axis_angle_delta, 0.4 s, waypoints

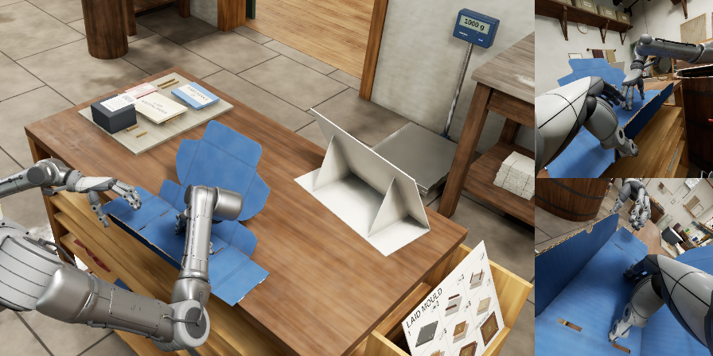R 601 -53 16, 1 3 -100, -3 100 3, 104, tips 9 -11 133, 25 112 135, 7 110 134, -11 113 132. L 486 132 65, 11 -66 -74, -71 47 -53, 91, tips 10 2 134, 25 -104 135, 7 -105 136, -11 -105 132. Base. Camera -127 -976 1189, 58 52 -63, 69 -72 5

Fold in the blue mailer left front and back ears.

right position: -0.1 -0.1 -1.3; rotation: -0.93 0.37 0.07 1.6; gripper: 10.3; thumb: 0.0 0.2 0.0; index: 0.0 0.0 0.0; middle: -0.1 0.7 0.3; ring: 0.0 0.0 0.0
left position: 0.2 0.1 -0.6; rotation: 0.69 -0.63 -0.35 0.1; thumb: 0.0 0.0 0.0; index: 0.0 0.0 0.0; middle: 0.0 0.0 0.0; ring: 0.0 0.0 0.0
base: 0.0 0.0 0.0
